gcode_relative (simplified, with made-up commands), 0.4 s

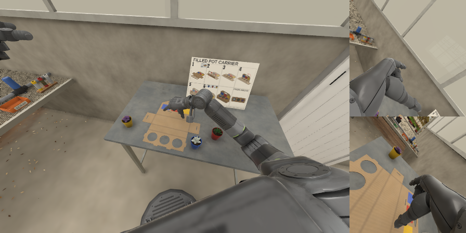R 501 -164 96, 29 2 -96, 59 78 19, 72, tips 15 -12 123, 15 105 124, 6 43 74, -10 40 66, -21 39 59. L 461 202 525, 57 -81 -14, -82 -58 0, 72, tips 15 12 123, 15 -105 124, 6 -44 74, -10 -40 66, -21 -39 59. Base. Head -19 49. Camera 70 -24 595, 62 -21 -76, -32 -95 0

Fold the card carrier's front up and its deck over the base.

T1 G91 G1 X-24.3 Y40.0 Z-35.3 A-1.0 B12.3 C2.8 S71.5
T2 G91 G1 X0.2 Y0.4 Z-0.1 A0.0 B0.0 C0.0 S71.4
